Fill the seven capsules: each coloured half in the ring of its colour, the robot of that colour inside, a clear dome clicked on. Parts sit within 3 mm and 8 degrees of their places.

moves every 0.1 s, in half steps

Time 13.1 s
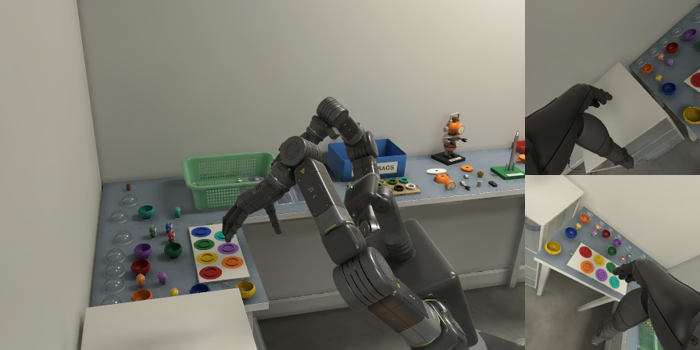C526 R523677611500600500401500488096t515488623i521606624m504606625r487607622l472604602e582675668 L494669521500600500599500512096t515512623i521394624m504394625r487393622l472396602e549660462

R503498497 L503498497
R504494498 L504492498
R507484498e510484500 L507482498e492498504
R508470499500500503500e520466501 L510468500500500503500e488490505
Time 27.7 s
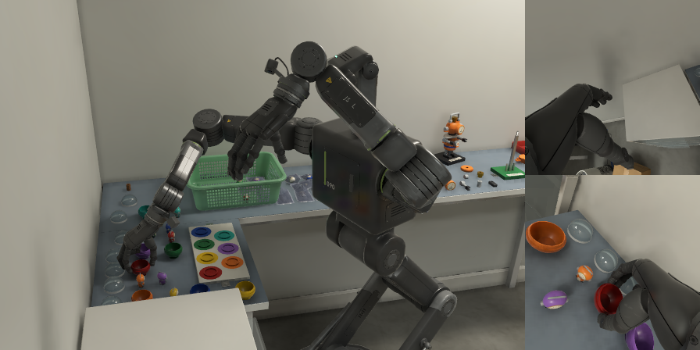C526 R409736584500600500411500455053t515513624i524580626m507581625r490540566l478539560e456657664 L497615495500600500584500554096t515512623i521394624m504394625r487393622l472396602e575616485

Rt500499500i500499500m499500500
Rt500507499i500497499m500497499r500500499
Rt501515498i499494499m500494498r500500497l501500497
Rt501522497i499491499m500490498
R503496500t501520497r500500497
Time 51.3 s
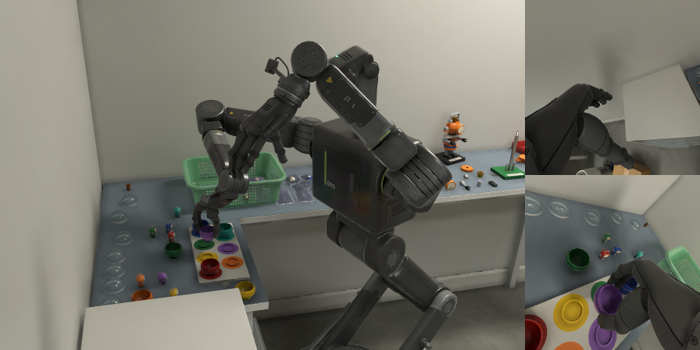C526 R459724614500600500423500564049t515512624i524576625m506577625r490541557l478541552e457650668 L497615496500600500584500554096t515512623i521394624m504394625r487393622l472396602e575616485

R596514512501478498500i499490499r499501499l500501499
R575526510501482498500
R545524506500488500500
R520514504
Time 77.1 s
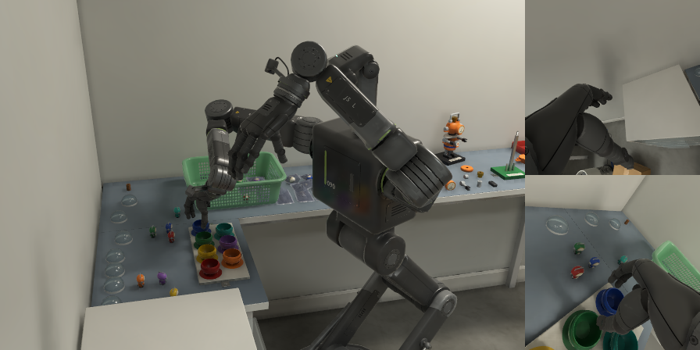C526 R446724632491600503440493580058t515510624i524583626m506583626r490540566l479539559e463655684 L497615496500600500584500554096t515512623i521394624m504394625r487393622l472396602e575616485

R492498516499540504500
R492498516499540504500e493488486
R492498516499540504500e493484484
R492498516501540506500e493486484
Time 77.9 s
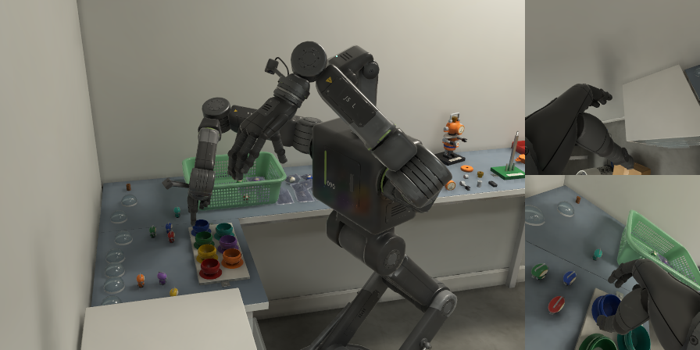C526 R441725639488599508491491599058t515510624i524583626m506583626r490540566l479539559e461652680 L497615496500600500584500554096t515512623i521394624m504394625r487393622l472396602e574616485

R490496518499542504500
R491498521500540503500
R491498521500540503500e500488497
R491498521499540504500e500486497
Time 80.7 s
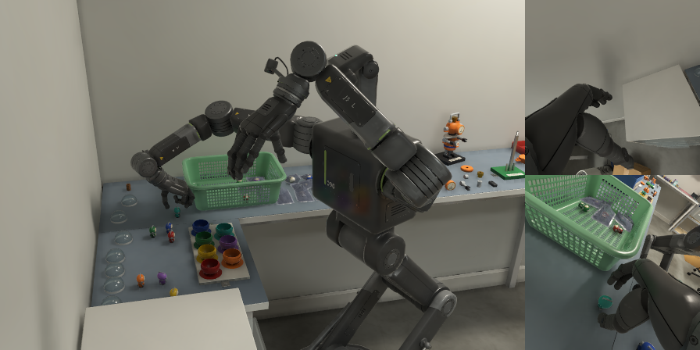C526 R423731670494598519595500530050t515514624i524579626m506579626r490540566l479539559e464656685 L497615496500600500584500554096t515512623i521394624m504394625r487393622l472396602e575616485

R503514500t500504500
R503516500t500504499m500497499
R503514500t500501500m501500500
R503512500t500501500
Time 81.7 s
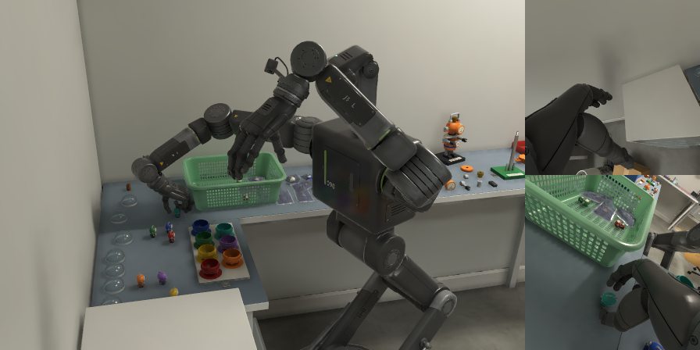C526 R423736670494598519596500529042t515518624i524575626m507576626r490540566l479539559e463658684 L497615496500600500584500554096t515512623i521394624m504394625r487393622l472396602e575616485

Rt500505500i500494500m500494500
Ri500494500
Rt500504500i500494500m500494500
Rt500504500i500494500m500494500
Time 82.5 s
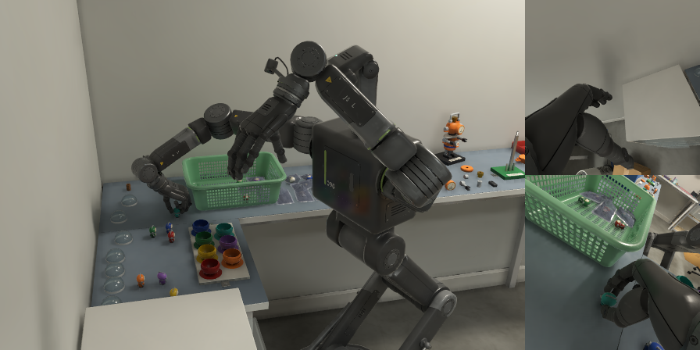C526 R423736670494598519596500529018t516527625i524560626m507561626r490540566l479539559e463658684 L497615496500600500584500554096t515512623i521394624m504394625r487393622l472396602e575616485

Rt499505500i500493500m500494500
Rt500502499i499498499m499498499
Rt500507498i499497498m499497498r500500499l500500499
Rt501509497i499497498m499497497r500500497l501500497
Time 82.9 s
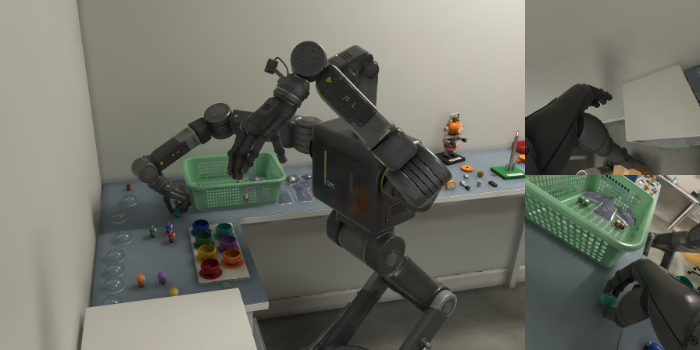C526 R423736670494598519596500529016t515528624i524558625m506559626r490540565l479539559e463658684 L497615496500600500584500554096t515512623i521394624m504394625r487393622l472396602e575616485

Rt501510498i499496499m500496498
Rr500500497
Ri499495499r500500497l500500497
hold
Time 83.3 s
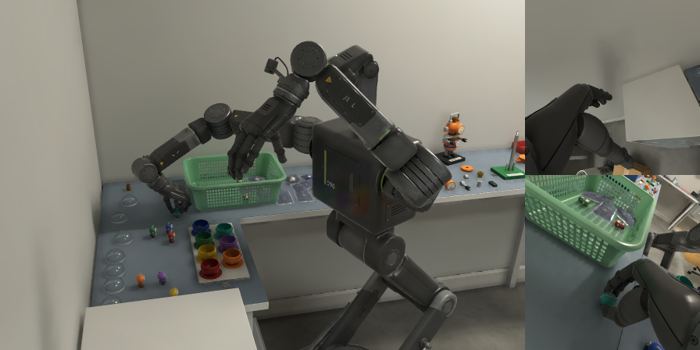C526 R423736670494598519596500529015t516528624i524559626m506560625r490540562l479539555e463658684 L497615496500600500584500554096t515512623i521394624m504394625r487393622l472396602e575616485

Rt500508498r500500497
R503492497l500501498
R503484497
R509476486r500501498
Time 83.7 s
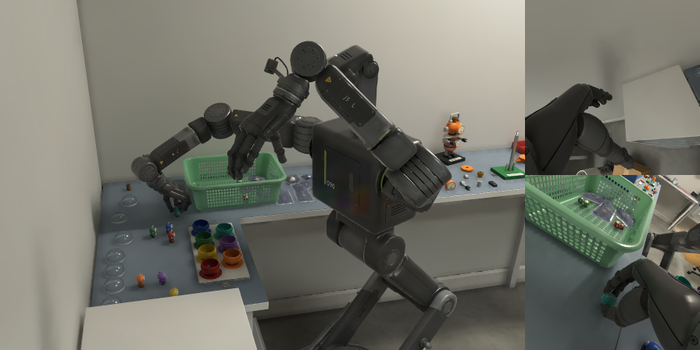C526 R423735670494598519596500529015t515528624i524558626m506560625r490540559l478540553e463658684 L497615496500600500584500554096t515512623i521394624m504394625r487393622l472396602e575616485

R516472472
R519478458r500501499l500501499
R519490458
R516500469r500502499
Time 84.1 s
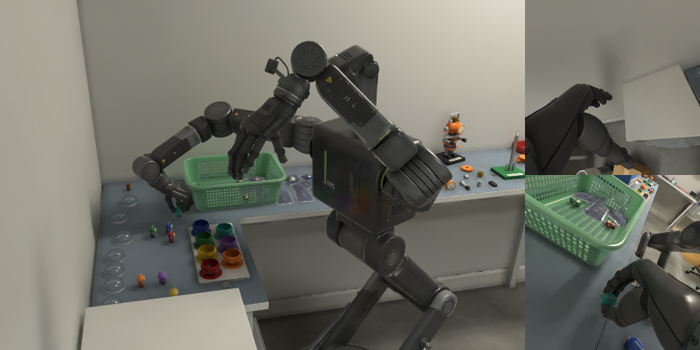C526 R426732663494598519596500529015t515528624i524558626m506560625r490541558l478541552e463657684 L497615496500600500584500554096t515512623i521394624m504394625r487393622l472396602e575616485

hold
R504500495
hold
hold
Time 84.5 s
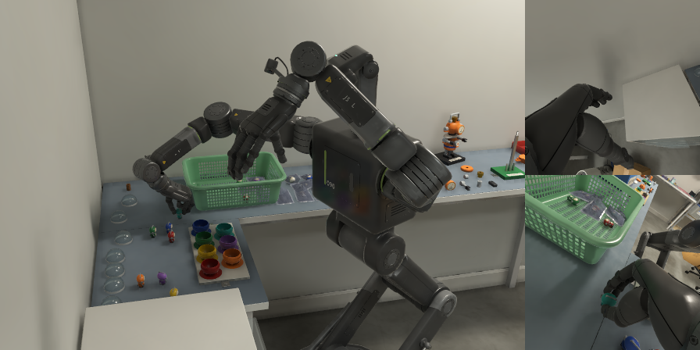C526 R427732661494598519596500529015t515528624i524558626m506560625r490542557l478541552e463657684 L497615496500600500584500554096t515512623i521394624m504394625r487393622l472396602e575616485

R503508500
R502518501
R502518501
R501510498
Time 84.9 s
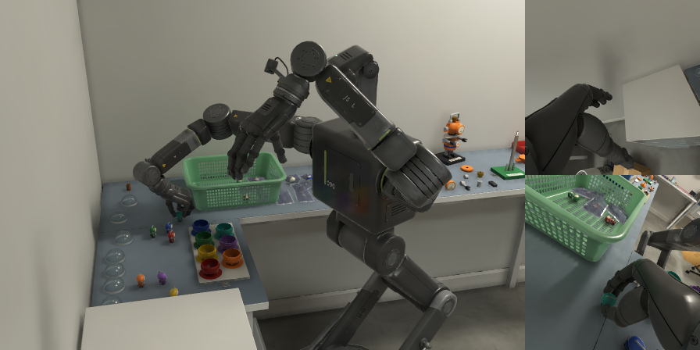C526 R427735662494598519596500529015t515528624i524558626m506560625r490542557l478541552e462658683 L497615496500600500584500554096t515512623i521394624m504394625r487393622l472396602e575616485

R503504500
hold
hold
hold
hold
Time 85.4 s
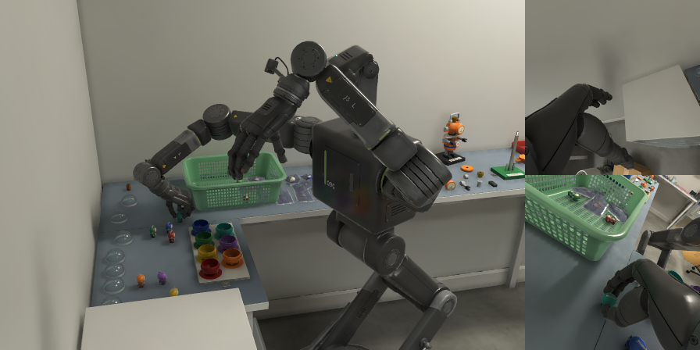C526 R427736662494598519596500529015t515528624i524558626m506560625r490542557l478541552e462658683 L497615496500600500584500554096t515512623i521394624m504394625r487393622l472396602e575616485

Rt500504499i500498499m500498499
Rt500499500i500499500m500499500
Ri500501500m500501500
Rt500499500i500502500m500502500
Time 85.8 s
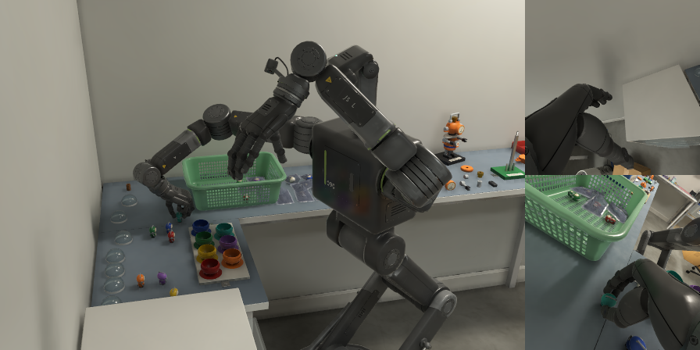C526 R427736662494598519596500529018t515526625i524559626m506560626r490542557l478541552e462658683 L497615496500600500584500554096t515512623i521394624m504394625r487393622l472396602e575616485

Rt500498500i500503500m500503500
Rt500497500i500503500m500503500
Rt500493500i499512500m500510500r500498502l500499502
Rt500490500i499515500m500513500r500499504l500499504
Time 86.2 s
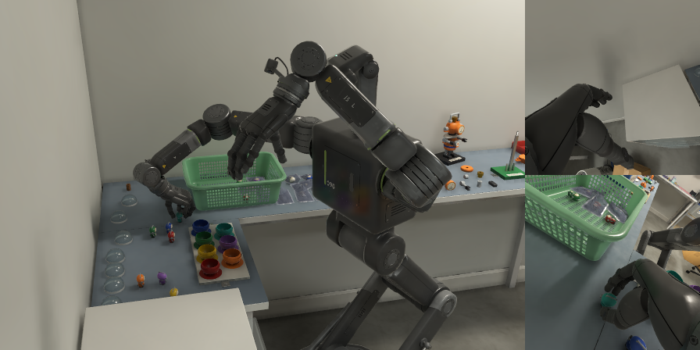C526 R427736662494598519596500529026t515523625i524564626m506565626r490542558l478541552e462658683 L497615496500600500584500554096t515512623i521394624m504394625r487393622l472396602e575616485

Rt500493500l500499503
Rt500498500i500506500r500500502
Rr500500502l501500502
hold
R503492500r500500502
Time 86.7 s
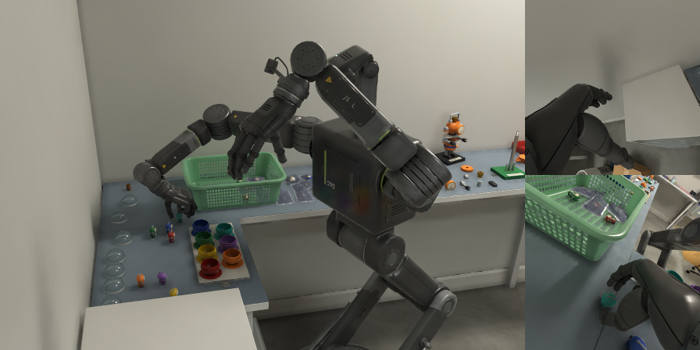C526 R427736662494598519596500529042t515518625i523576626m506575626r490541562l479540557e462658683 L497615496500600500584500554096t515512623i521394624m504394625r487393622l472396602e575616485

R503482500r500500502l500500502
R503468500
R503456500r500500502
R501460498l500500501
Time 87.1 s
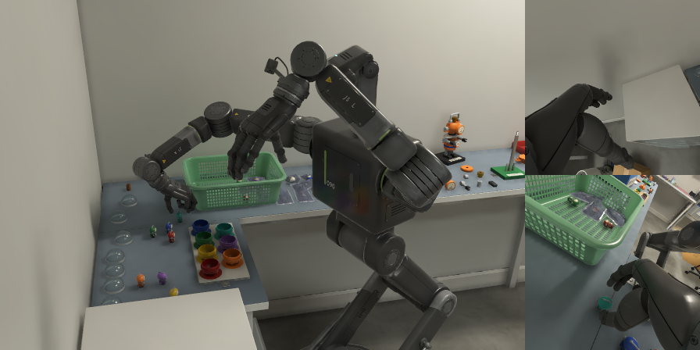C526 R427730662494598519596500529042t515518625i523576626m506575626r490541565l478540559e463657684 L497615496500600500584500554096t515512623i521394624m504394625r487393622l472396602e575616485

R501476498
Rr500499501
hold
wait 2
Rt500497500i499504500m499496498
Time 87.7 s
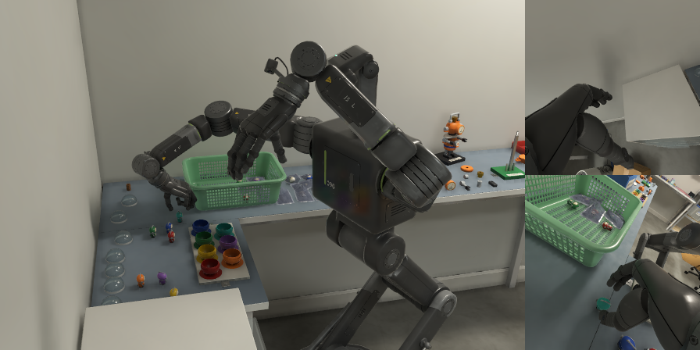C526 R427729662494598519596500529042t515518625i523576626m506575626r490540566l478540559e463656684 L497615496500600500584500554096t515512623i521394624m504394625r487393622l472396602e575616485

Rt500488501i497514501m499482487
Rt500477501i495523500m499470468
Rt500474498i494524497m500474458
Rt500481497i494516496m501487464
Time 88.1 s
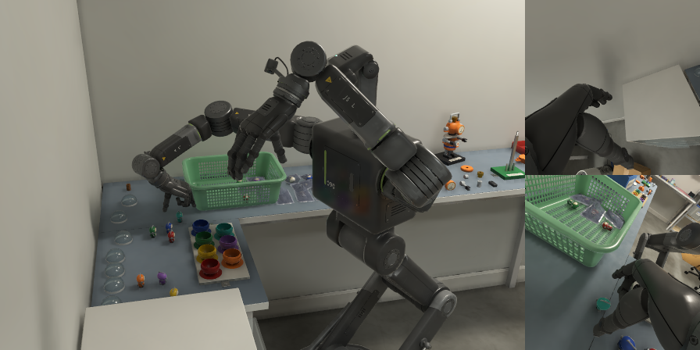C526 R427729662494598519596500529064t515493625i518601626m505544588r490540566l478540559e463656684 L497615496500600500584500554096t515512623i521394624m504394625r487393622l472396602e575616485

Rm501497484
Rm501499494
Rm500500496
Rt500503501i500498500m500500496
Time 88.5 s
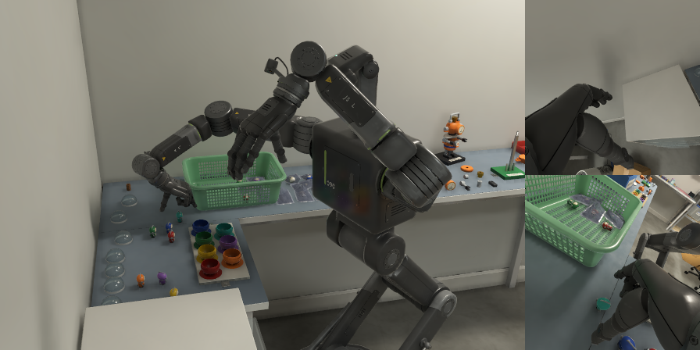C526 R427729662494598519596500529069t515488623i515602625m506543577r490540566l478540559e463656684 L497615496500600500584500554096t515512623i521394624m504394625r487393622l472396602e575616485

R501498498497498497500t500509501i500492500
R501502498491496495500t500511501i500490500
R501508498484492494500t500512500
R502516501478490495500t500510497i500492491
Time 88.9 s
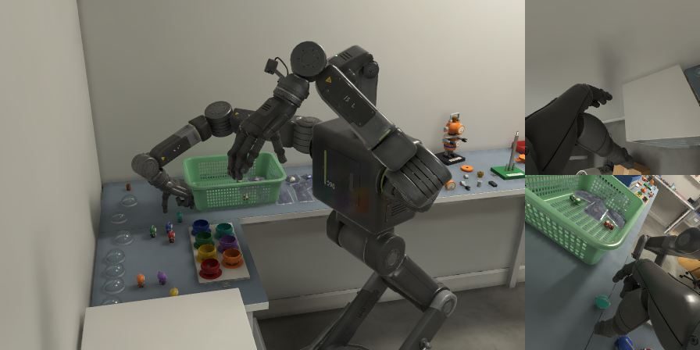C526 R427730661496599513595499532053t515499624i515591625m506543574r490540566l478540559e463656685 L497615496500600500584500554096t515512623i521394624m504394625r487393622l472396602e575616485

R500518503478490495500t500511491i500488484
R500516503481492495500t501513483i501489483
R502506501488496495500i501490490
R503500500t501510490i502490496
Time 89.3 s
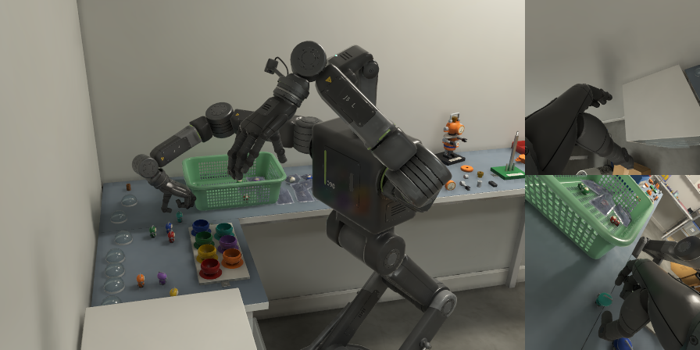C526 R427733661500600500593500537030t516515610i516577608m506543574r490540566l478540559e464658686 L497615496500600500584500554096t515512623i521394624m504394625r487393622l472396602e575616485

Rt501510496i501494499
Rt501509499i501495500
Rt500501500i500499500
Rt500497500i500498500
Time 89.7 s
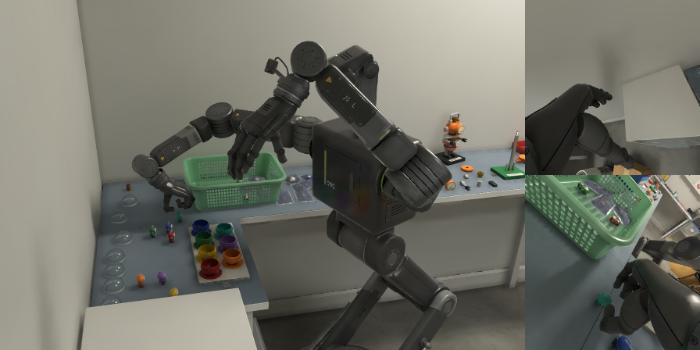C526 R427733661500600500593500537017t517524606i517569608m506543574r490540566l478540559e464658686 L497615496500600500584500554096t515512623i521394624m504394625r487393622l472396602e575616485

Rt500499500i500499500
hold
Rt500503499i500498499m500500499r500500499
Rt500502500i500499500m500501500r499500500
Rt500501500i500499500m500501500
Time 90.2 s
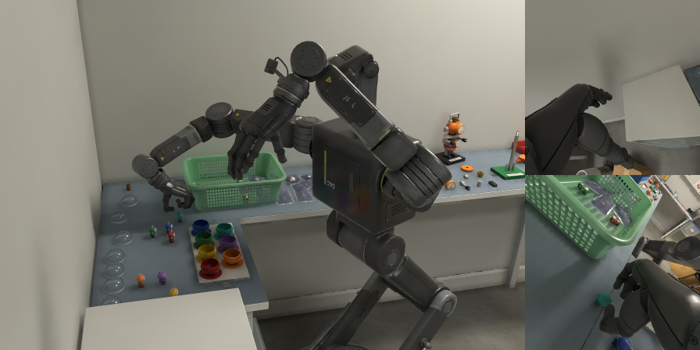C526 R427733661500600500593500537017t517524606i517568607m506544574r490540566l478540559e464658686 L497615496500600500584500554096t515512623i521394624m504394625r487393622l472396602e575616485

Rt500503499i500497499m500500498r500500498l501500499
Rt500501500i500501500m500500501r500500501l501499500
hold
Rr500500501
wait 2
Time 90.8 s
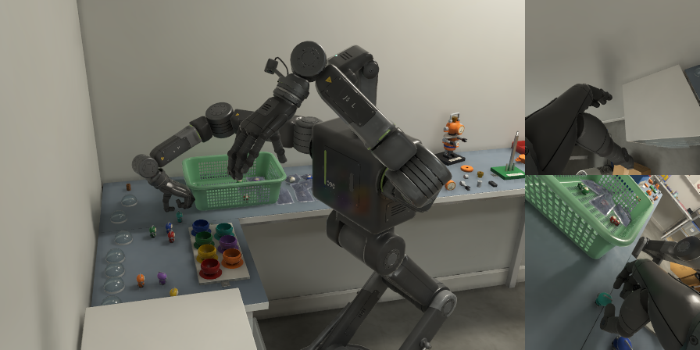C526 R427733661500600500593500537016t517525606i517569607m506544575r490540566l479539559e464658686 L497615496500600500584500554096t515512623i521394624m504394625r487393622l472396602e575616485

R504512498
R504524498
R504530498e496506492
R503522500e496500492
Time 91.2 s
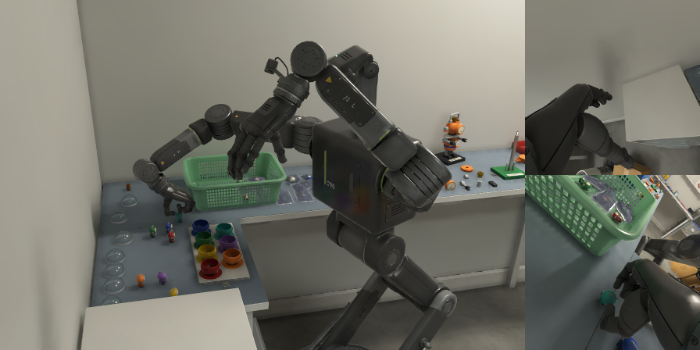C526 R427738661500600500593500537016t517525606i517569607m506544575r490540566l479539559e464659685 L497615496500600500584500554096t515512623i521394624m504394625r487393622l472396602e575616485

R503512500
hold
R503498500
hold
hold
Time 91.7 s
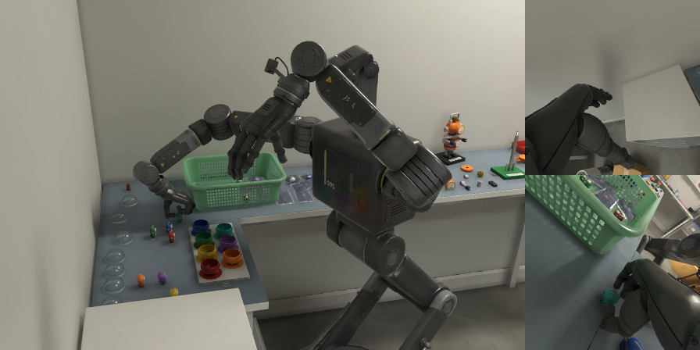C526 R427739661500600500593500537016t517525606i517569607m506544575r490540566l479539559e463659684 L497615496500600500584500554096t515512623i521394624m504394625r487393622l472396602e575616485

Rt501505500i501495500
hold
hold
Rt500502500i500495500
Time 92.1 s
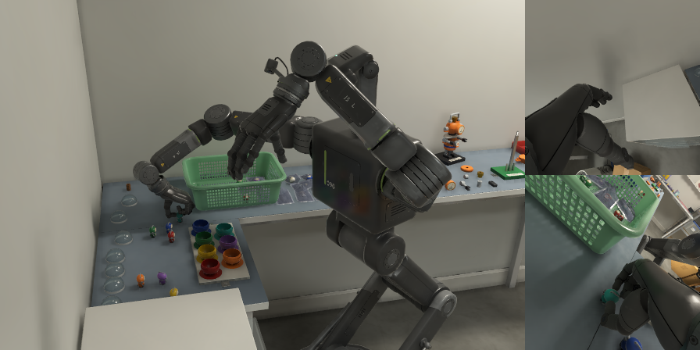C526 R427739661500600500593500537009t518530606i518564607m506544575r490540566l479539559e463659684 L497615496500600500584500554096t515512623i521394624m504394625r487393622l472396602e575616485

hold
Rt500497500i499500500
Rt500500499i500499499m500500498r500500499
Rt500502499i500498499m500500497r500500497l500500498
Rt500504499i500496499
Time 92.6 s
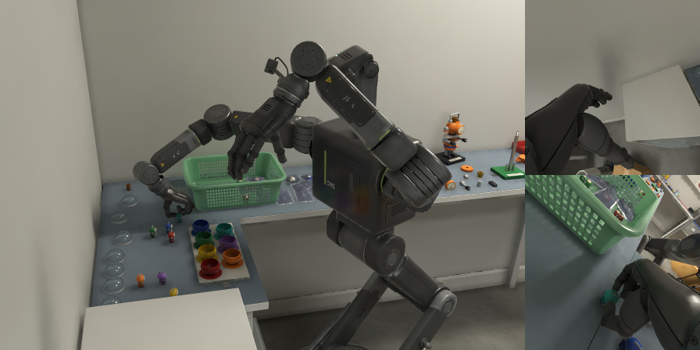C526 R427739661500600500593500537008t517529606i518562607m506544573r490540564l479539558e463659684 L497615496500600500584500554096t515512623i521394624m504394625r487393622l472396602e575616485

Rm500500497r500500497l501500497
Ri501496499m500500497r500500497
Rm500500497l501501497
Rm500500497r500501497
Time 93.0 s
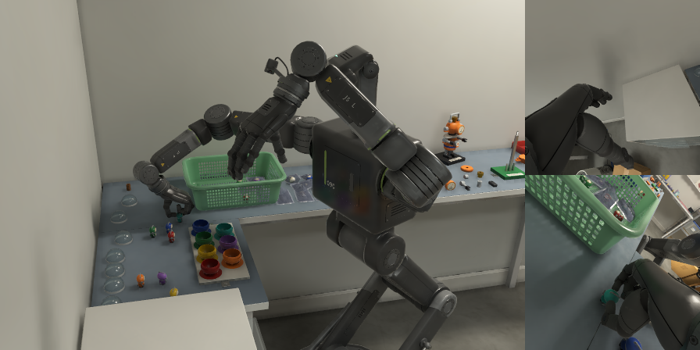C526 R427739661500600500593500537008t518530606i518562608m506544569r490540561l479539555e463659684 L497615496500600500584500554096t515512623i521394624m504394625r487393622l472396602e575616485

R503496500m500500497
R503488500m500500497l500501499
R504478498
R508462496r500501499l500501499
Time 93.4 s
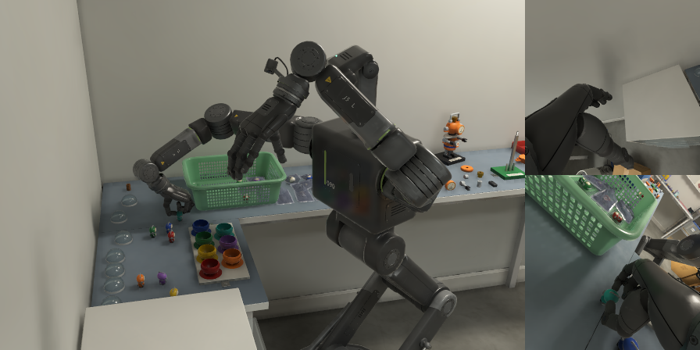C526 R427737661500600500593500537008t518530607i518562608m506544566r490540559l479540554e464658685 L497615496500600500584500554096t515512623i521394624m504394625r487393622l472396602e575616485

R515450492500498500500
R531442481500490500500
R548440470500480500500
R567450457500470500500
